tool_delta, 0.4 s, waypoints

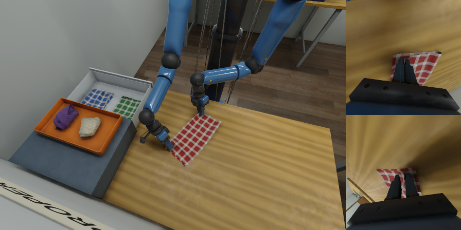R -51 860 351, 45 84 -31, -51 52 68, 16. L 137 860 563, 17 94 -31, 69 -33 -64, 6. Base. Camera 885, -3 84 54, 100 4 0

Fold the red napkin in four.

R501505495493501501513 L500494497505499499523 B500500500
